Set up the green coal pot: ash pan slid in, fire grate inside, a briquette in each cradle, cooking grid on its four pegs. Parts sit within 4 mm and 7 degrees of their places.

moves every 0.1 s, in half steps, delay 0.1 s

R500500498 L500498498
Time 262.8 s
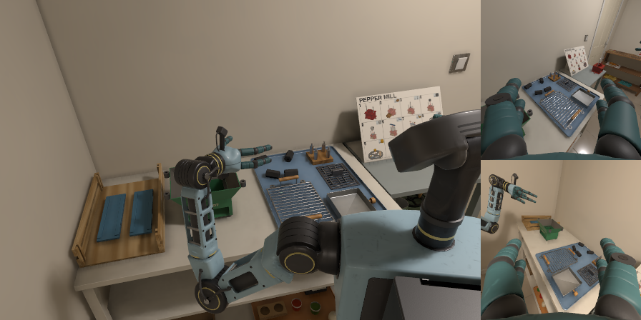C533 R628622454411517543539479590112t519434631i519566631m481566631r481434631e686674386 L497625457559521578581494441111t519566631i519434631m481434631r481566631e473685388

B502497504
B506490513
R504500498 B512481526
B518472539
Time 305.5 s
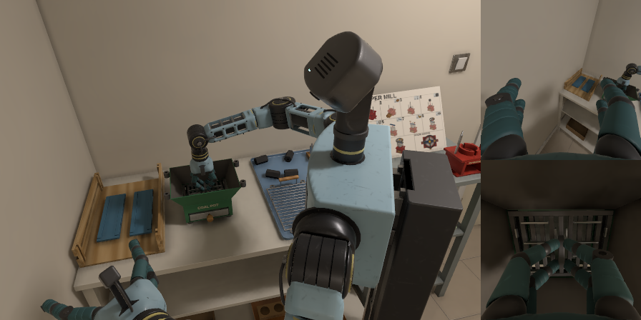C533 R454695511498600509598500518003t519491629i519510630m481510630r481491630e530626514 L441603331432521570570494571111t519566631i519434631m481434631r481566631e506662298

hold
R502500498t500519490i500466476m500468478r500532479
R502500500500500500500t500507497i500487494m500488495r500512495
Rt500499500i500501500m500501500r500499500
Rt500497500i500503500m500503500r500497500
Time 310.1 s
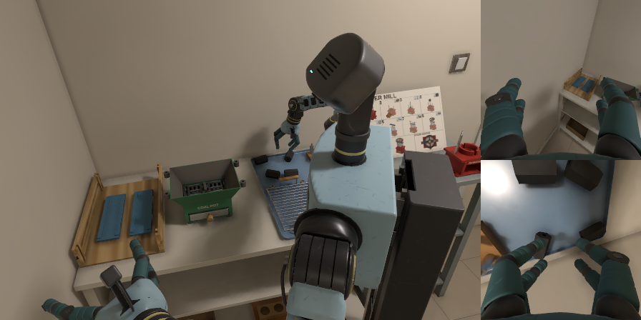C533 R542702588475596512404473511044t519470631i519530631m481530631r481470631e587617520 L441603332432521570570494571111t519566631i519434631m481434631r481566631e506662297

R538540536482542503500
R523530521492524502500
R511518511498512500500
Re484502505
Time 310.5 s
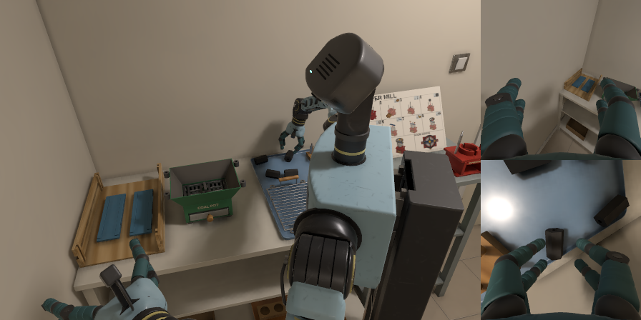C533 R547708593475597508408474531044t519470631i519530631m481530631r481470631e578622522 L441603332432521570570494571111t519566631i519434631m481434631r481566631e506662297

R502500500500502500500
R502498500
hold
hold
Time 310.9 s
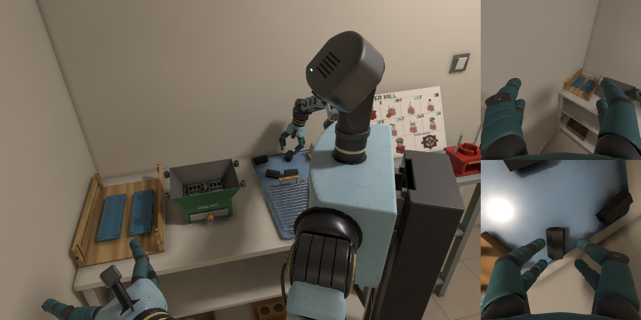C533 R547709593475597508409474532044t519470631i519530631m481530631r481470631e577621522 L441603332432521570570494571111t519566631i519434631m481434631r481566631e506662298

hold
R502502498
R500510498
R500522498
R500532496500502500500
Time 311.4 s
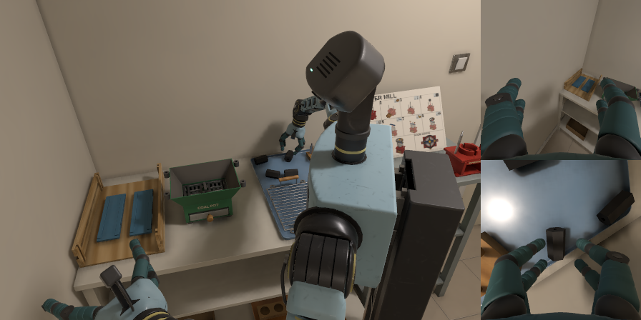C533 R547710594475597508409474531044t519470631i519530631m481530631r481470631e576622522 L441603332432521570570494571111t519566631i519434631m481434631r481566631e506662298

R500540496
R502542498
R502534498
R502524498
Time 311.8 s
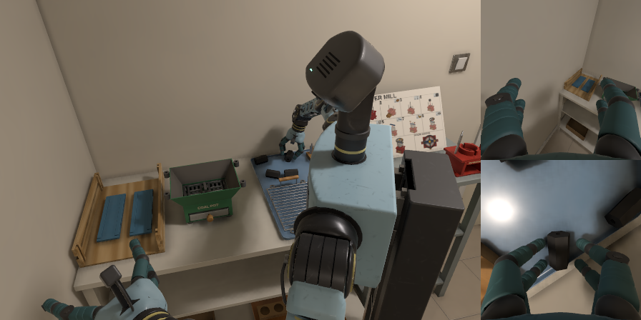C533 R547717593475597508409474532044t519470631i519530631m481530631r481470631e571627523 L441603332432521570570494571111t519566631i519434631m481434631r481566631e506662298

R502512498
hold
hold
hold
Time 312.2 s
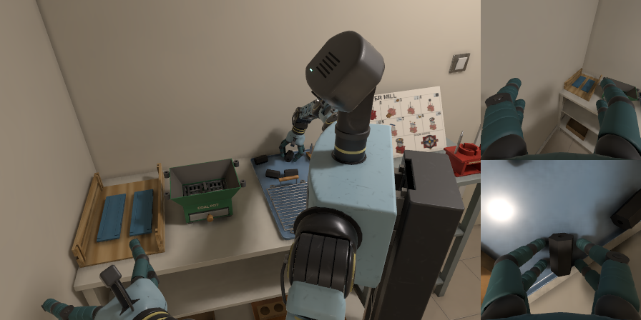C533 R547719593476597508409474532044t519470631i519530631m481530631r481470631e570628522 L441603332432521570570494571111t519566631i519434631m481434631r481566631e506662298

Rt500512500i500488500m500488500r500512500
hold
Rt500502500i500497500m500496500r500503500
Rt500502498i500494498m500493497r500505498
R500496498t500503498i500492497m500492497r500507498
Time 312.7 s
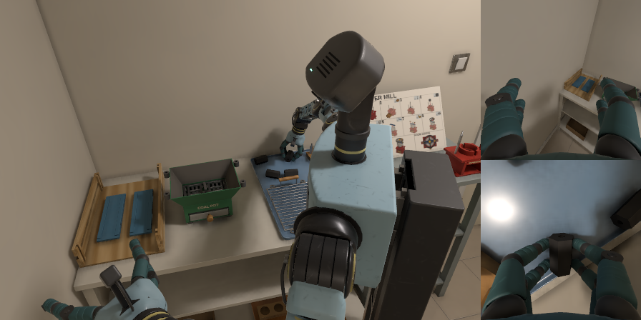C533 R547719593476597508409474532032t519477631i519524631m481524632r481476631e570628522 L441603332432521570570494571111t519566631i519434631m481434631r481566631e506662298

R500490498t500507498i500491497m500490497r500509497
R502488498t500506499i500492498m500491498r500509498
hold
hold
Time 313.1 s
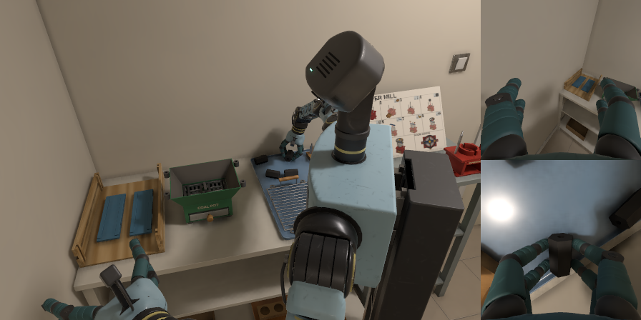C533 R547718593476597508409474532029t519478631i519523631m481522631r481477631e571627522 L441603332432521570570494571111t519566631i519434631m481434631r481566631e506662298

hold
hold
R498480496502498500500
R496462494504494500500
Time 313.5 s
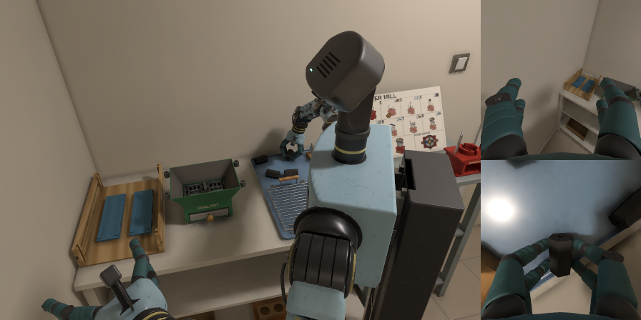C533 R547717593476597508409474532029t519478631i519523631m481523631r481477631e571626523 L441603332432521570570494571111t519566631i519434631m481434631r481566631e506662298

R489448487508484498500
R481446481512470499500
R469452472518454497500
R460458466522444495500
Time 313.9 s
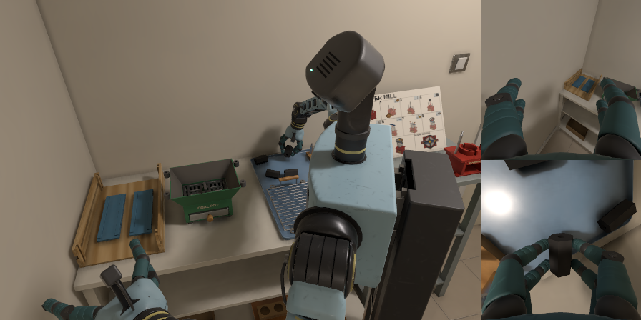C533 R544709591476596511405474517029t519478631i519523631m481523631r481477631e581620522 L441603332432521570570494571111t519566631i519434631m481434631r481566631e506662298

R454462464526436493500
R450462463528434493500e543492482
R452464461528432491500
R452466459526432491500
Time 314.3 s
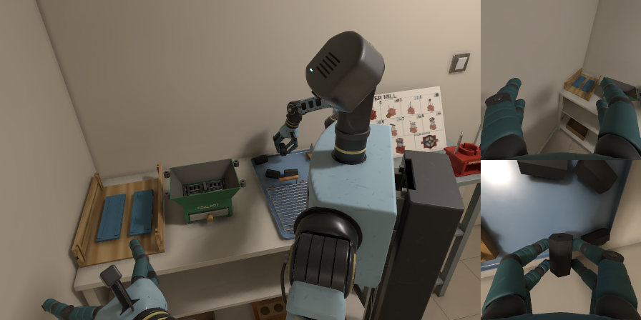C533 R536703585475595516405479478029t519478631i519523631m481523631r481478631e589617519 L441603332432521570570494571111t519566631i519434631m481434631r481566631e506662297

R452466459527434489500
R452466461527434487500
R452466461527434487500
R452468461527434485500
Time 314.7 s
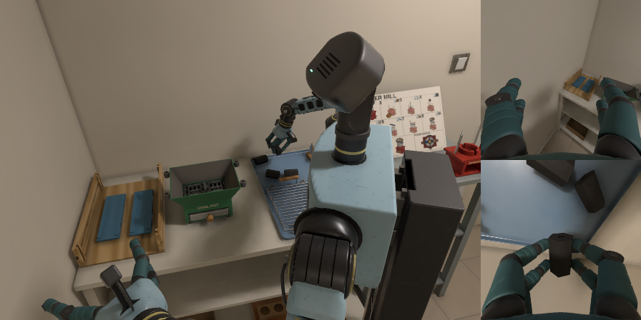C533 R528698579474594521420491441029t519478631i519523631m481523631r481478631e592616518 L441603332432521570570494571111t519566631i519434631m481434631r481566631e506662297

R452468459527434485500
R452466459527434483500
R452466459527434483500
R452466461527434481500
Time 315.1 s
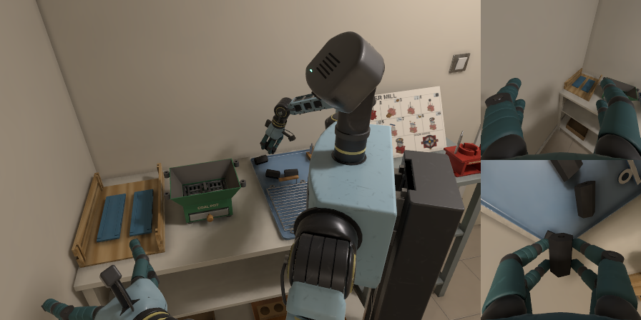C533 R520693573474593526447509415029t519478631i519523631m481523631r481478631e593615517 L441603332432521570570494571111t519566631i519434631m481434631r481566631e506662297

R452466461525434481500
R452466461525434479500
R452466459525434479500
R452466459525434479500
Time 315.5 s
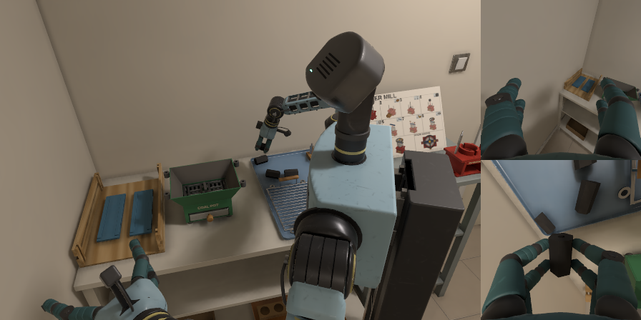C533 R511687567474592530484527405029t519478631i519523631m481523631r481478631e591615518 L441603332432521570570494571111t519566631i519434631m481434631r481566631e506662297

R452468459523434477500
R452466461523436477500
R452466461521436475500
R452466461521436475500
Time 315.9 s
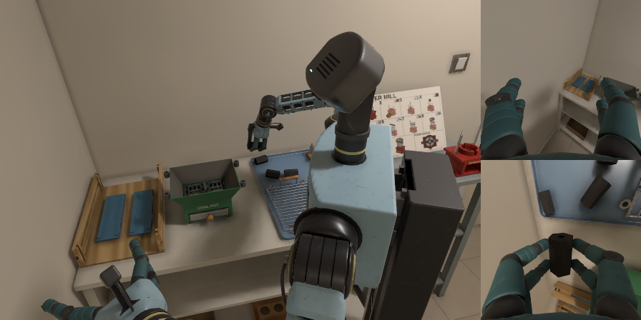C533 R503682561475591533524539411029t519478631i519523631m481523631r481478631e588615519 L441603332432521570570494571111t519566631i519434631m481434631r481566631e506662297

R452466461521434475500
R452466461521434475500
R452466461519434473500
R452466459519436473500
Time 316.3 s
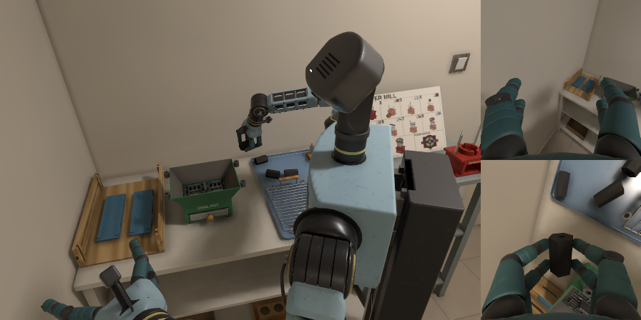C533 R495677554476591534560542432029t519478631i519523631m481523631r481478631e583616521 L441603332432521570570494571111t519566631i519434631m481434631r481566631e506662297

R452468459519436473500
R452468461517436473500
R452470461518436471500e449498509
R452474461516434471500e446494507 Le504498502
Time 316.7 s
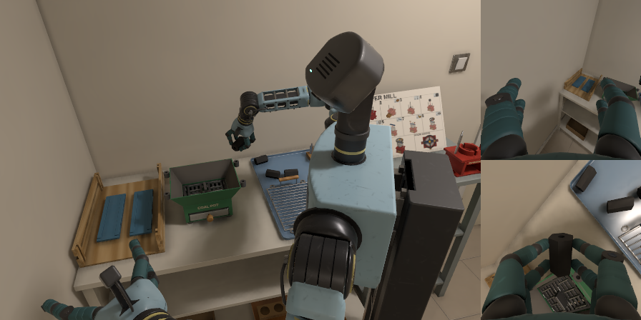C533 R487671548478591535586535463029t519478631i519523631m481523631r481478631e575616523 L441603331432521570570494571111t519566631i519434631m481434631r481566631e506662298

R452482461516434471500
R452490461514434471500
R452494461514434471500
R452498461512434471500
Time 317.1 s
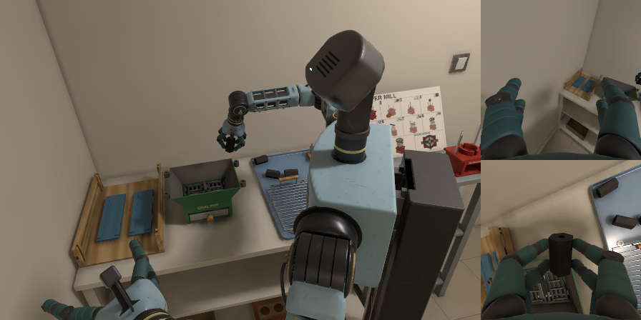C533 R478669542480592535598520501029t519478631i519523631m481523631r481478631e566616524 L441603331432521570570494571111t519566631i519434631m481434631r481566631e506662298

R452498461512434471500
R452500461511434473500
R454500462509434472500e438492495 Le500500498
R454502462509434472500
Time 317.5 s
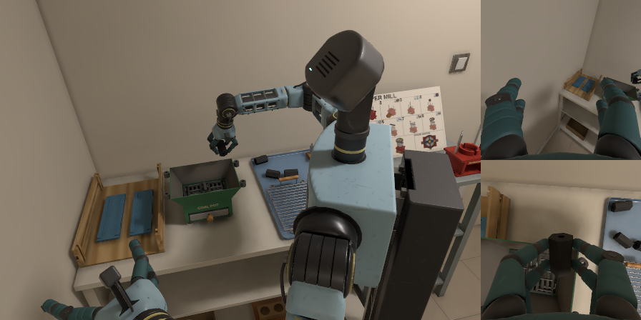C533 R470670536483593534592503539029t519478631i519523631m481523631r481478631e556616523 L441603331432521570570494571111t519566631i519434631m481434631r481566631e506662298

R452500463507434472500
R452502461507434472500
R452504461506434470500
R452504461505434472500
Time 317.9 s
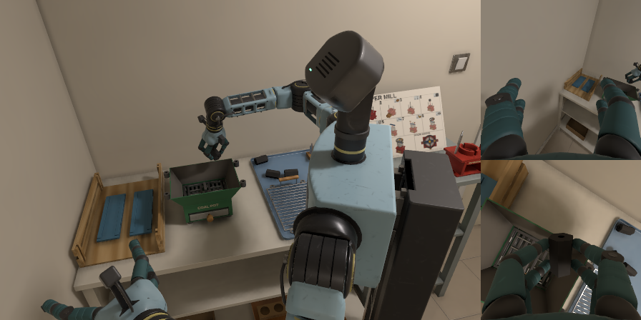C533 R462670530486594532570487570029t519478631i519523631m481523631r481478631e545615522 L441603331432521570570494571111t519566631i519434631m481434631r481566631e506662297

R454504464505432472500
R454502464503432472500
R454502464503432474500
R452504461501432474500
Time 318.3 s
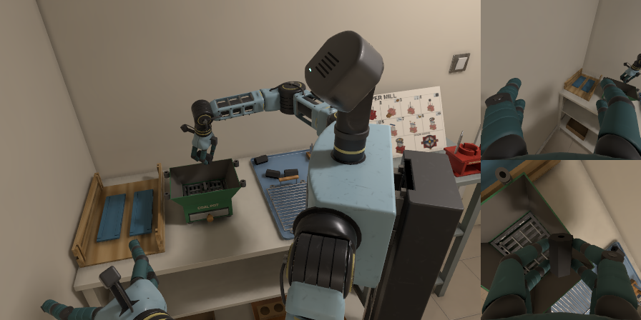C533 R454671524490595529536476590029t519478631i519523631m481523631r481478631e535614518 L441603331432521570570494571111t519566631i519434631m481434631r481566631e506662297

R454504464501432474500
R456508464499434476500
R461518470499444480500
R469534474499454484500
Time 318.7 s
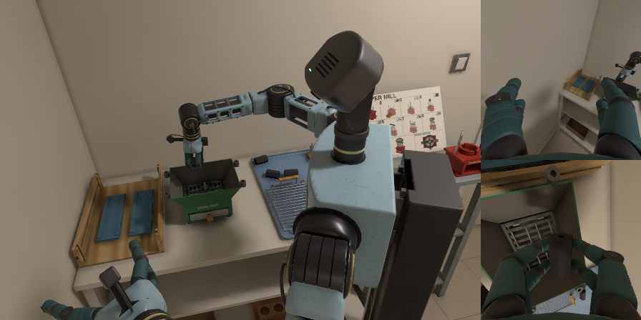C533 R446673518494596526497474596029t519478631i519523631m481523631r481478631e526615512 L441603331432521570570493571111t519566631i519434631m481434631r481566631e506662297

R481554483501470490500
R490572491500482494500
R498580498
R502582498
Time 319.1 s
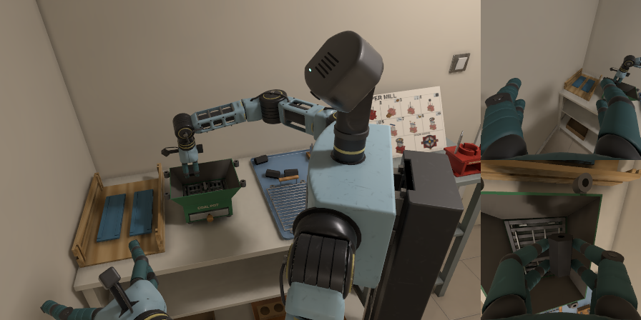C533 R443683516496597525482474595029t519478631i519523631m481523631r481478631e521619509 L441603331432521570570493571111t519566631i519434631m481434631r481566631e506662297

R504566500
R504546500
R502524500
hold
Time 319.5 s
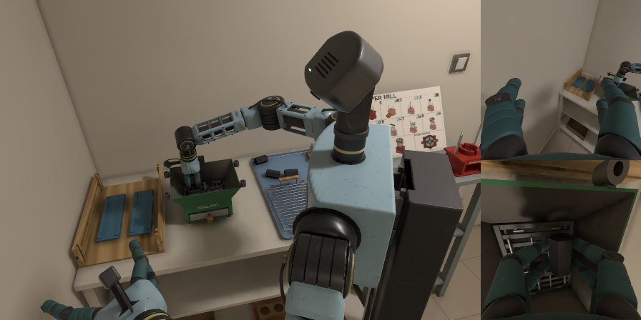C533 R443693516495597525482474595029t519478631i519523631m481523631r481478631e520623508 L441603331432521570570493571111t519566631i519434631m481434631r481566631e506662297

hold
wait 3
R504500500
R504502500502498500500
R504506498504498502500
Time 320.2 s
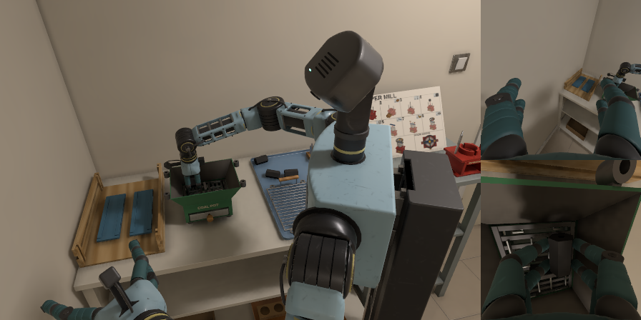C533 R443693516495597526482474595029t519478631i519523631m481523631r481478631e520623508 L441603331432521570570493571111t519566631i519434631m481434631r481566631e506662297

R504512498506498502500
R504516500506498502500
R504516500
R502514500
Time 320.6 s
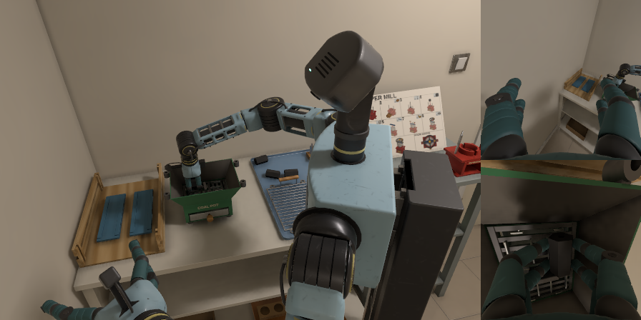C533 R443696516494596528481471594029t519478631i519523631m481523631r481478631e521624508 L441603331432521570570493571111t519566631i519434631m481434631r481566631e506662297

R502510500
hold
hold
hold
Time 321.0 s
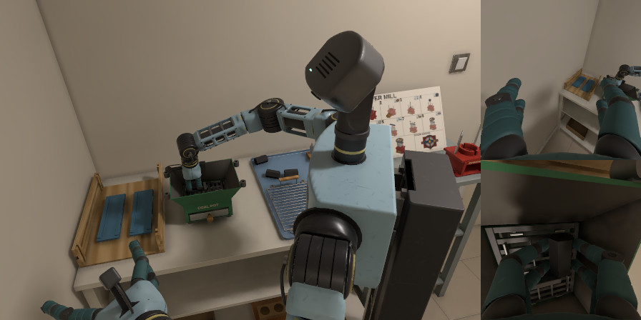C533 R443697515494596528481471594029t519478631i519523631m481523631r481478631e520624508 L441603331432521570570493571111t519566631i519434631m481434631r481566631e506662297

hold
R502502502502500500500t500502500i500496499m500495499r500504499
Rt500501500i500501500m500501500r500501500
Rt500498500i500502500m500502500r500498500
Rt500496500i500504500m500504500r500496500
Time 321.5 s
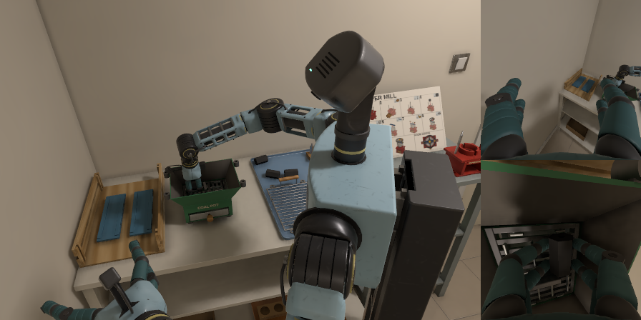C533 R443697515494595529481470594032t519477631i519525631m481524632r481477631e520624508 L441603331432521570570493571111t519566631i519434631m481434631r481566631e506662297

Rt500496500r500496500
Ri500502500
Rt500498500
Rt500498500r500497500
R504498500
R504492502t500498500
R502476502
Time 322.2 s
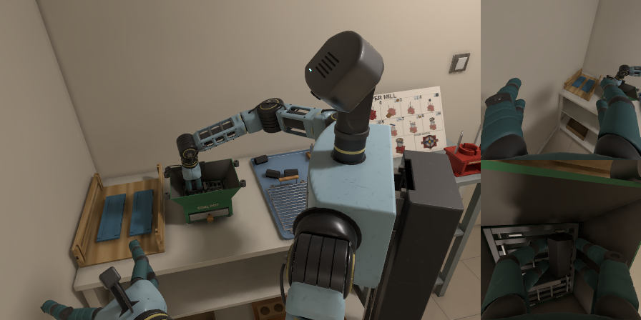C533 R443697515494595529481470594038t519473631i519527631m481527631r481473630e520624508 L441603331432521570570493571111t519566631i519434631m481434631r481566631e506662298

R502454500m500501500
R502426500
R506404502500502502500r500500501
R512396509500510504500t500498500i500503500m500502499r500498500
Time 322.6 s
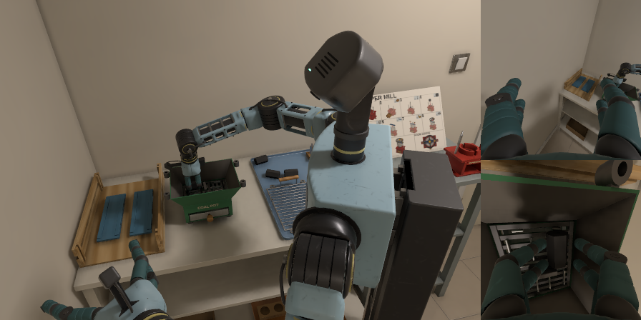C533 R443689516494595529481470593039t519472631i519527631m481528631r481472631e522620510 L441603331432521570570493571111t519566631i519434631m481434631r481566631e506662298

R521402519499520510500e529458524
R534424532499534518500i500502500m500502500r500499500e546468530
R550450549497550528500e568482542
R561474559494564536500e584492544
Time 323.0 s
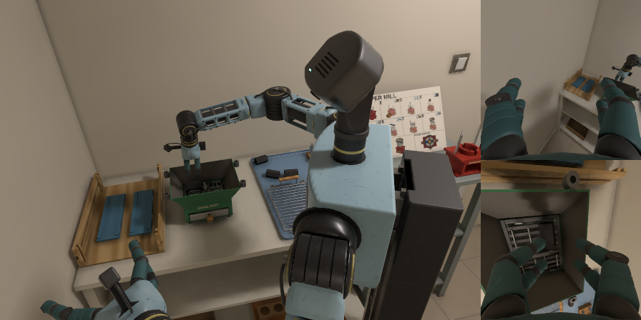C533 R447674519491595530495469595043t519470631i519530631m481530631r481470631e529614515 L441603331432521570570493571111t519566631i519434631m481434631r481566631e506662297

R567488568492570540500
R570496570490574540500
R572500572488576539500
R574502572486578539500
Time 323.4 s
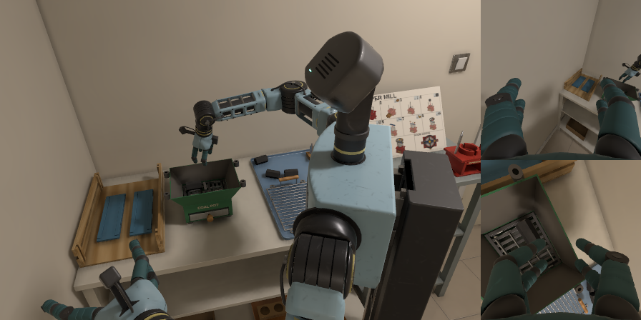C533 R457672530482593531539477589043t519470631i519530631m481530631r481470631e545615521 L441603331432521570570494571111t519566631i519434631m481434631r481566631e506662297

R574502574484578539500
R574506574482578537500
R574512574480578537500
R574520574478578535500
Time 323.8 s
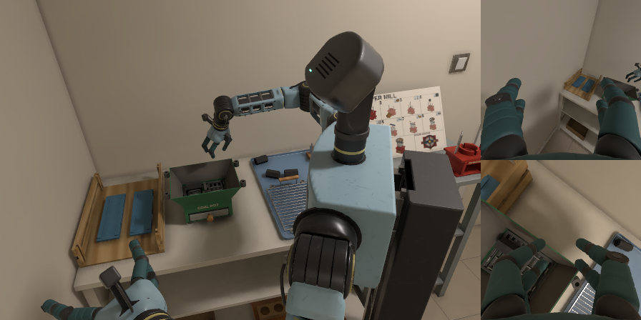C533 R469672542475591532577498564043t519470631i519530631m481530631r481470631e561616524 L441603331432521570570494571111t519566631i519434631m481434631r481566631e506662297

R574530574476580531500
R574540576474580529500
R574550576475580525500
R574556576473580523500
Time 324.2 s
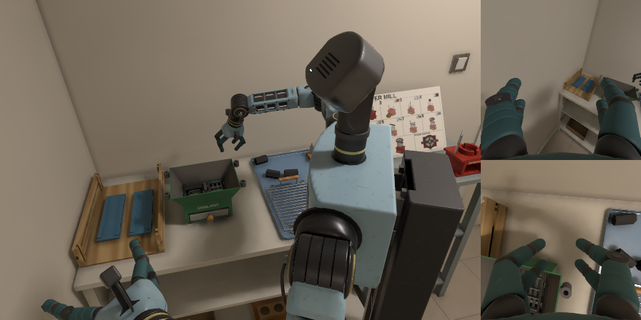C533 R481678554473591531595520523043t519470631i519530631m481530631r481470631e571617524 L441603331432521570570494571111t519566631i519434631m481434631r481566631e506662297

R572558574473580521500
R572558574473580517500
R570558572473580513500
R570556572475580511500
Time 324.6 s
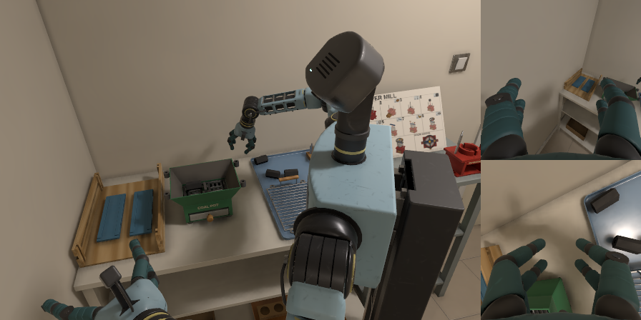C533 R492688567477593528592531475043t519470631i519530631m481530631r481470631e574618523 L441603332432521570570494571111t519566631i519434631m481434631r481566631e506662297

R569554570476580509500
R569554570478578507500
R567556568480578503500
R561554563482572501500
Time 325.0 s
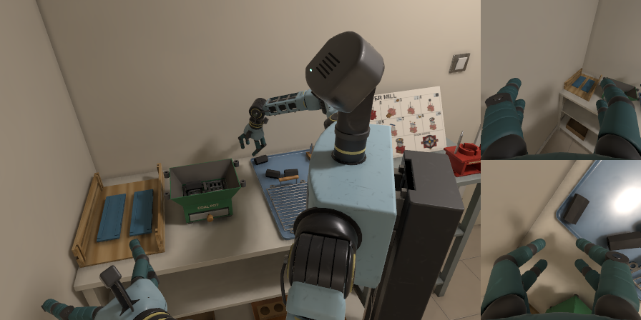C533 R504697579484596523569528433043t519470631i519530631m481530631r481470631e571620523 L441603332432521570570494571111t519566631i519434631m481434631r481566631e506662297

R551554553486562499500
R538548538490546499500e452518500
R525538523496528500500
R513522511498514500500
